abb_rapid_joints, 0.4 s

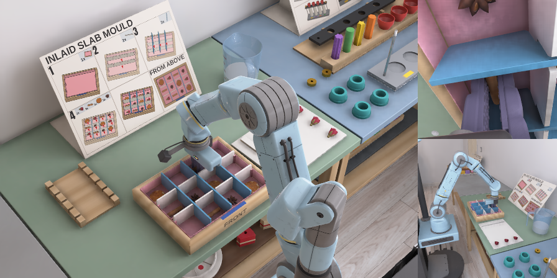R joints 7 22 2 114 -14 51 71, 499 -46 812, 0 0 -100, -100 -1 0, 9. Torso joints 340. Base. Camera -341 642 2014, 53 -46 -71, -65 -76 0
MoveAbsJ [7.4,22.3,1.8,114.1,-14.3,50.6,71.4], vmax, fine, tool0;
g_MoveTo 9.1;
Set_torso [339.7];
Set_base [0.0,0.0,0.0];

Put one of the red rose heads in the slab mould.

MoveAbsJ [7.4,22.2,1.7,114.1,-14.3,50.7,71.4], vmax, fine, tool0;
g_MoveTo 13.1;
Set_base [0.0,-0.2,0.0];
